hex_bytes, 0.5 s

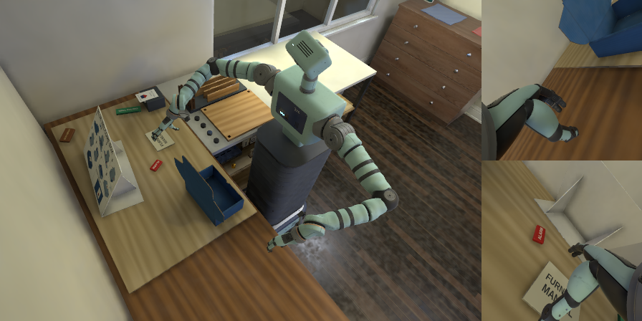R -293 1160 1032, 0 100 0, -80 0 -61, 81, tips 13 -30 90, 18 108 91, 4 109 92. L 241 1118 431, -9 100 -3, 96 9 28, 40, tips 13 -13 105, 18 -66 105, 4 -65 105. Base. Camera 2050, 7 79 61, 100 -9 0

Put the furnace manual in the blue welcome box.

54A89C85F8237F87D800080080080080080080080080080080B7FC8028078087FC809800800800800800800800800800800800800
